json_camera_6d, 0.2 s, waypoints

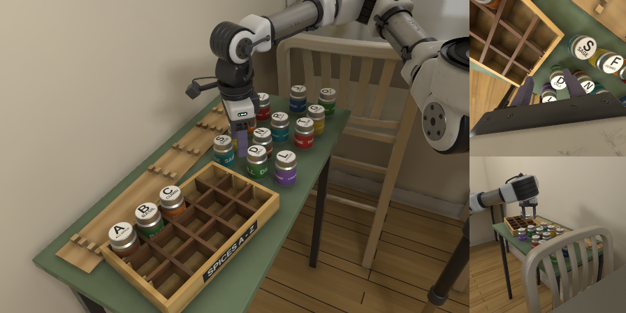R 10 -31 772, 6 78 63, -21 -61 77, 58. Base. Camera 585, -7 -78 -62
{"arm": {"position": [0.010, -0.031, 0.772], "rotation": [-0.977, 0.175, -0.124, -0.206, -0.606, 0.768], "gripper": 0.058}, "base": [0.000, 0.000, 0.000]}

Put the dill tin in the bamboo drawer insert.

{"arm": {"position": [0.039, -0.042, 0.791], "rotation": [-0.972, 0.192, -0.139, -0.229, -0.604, 0.763], "gripper": 0.058}, "base": [0.000, 0.000, 0.000]}
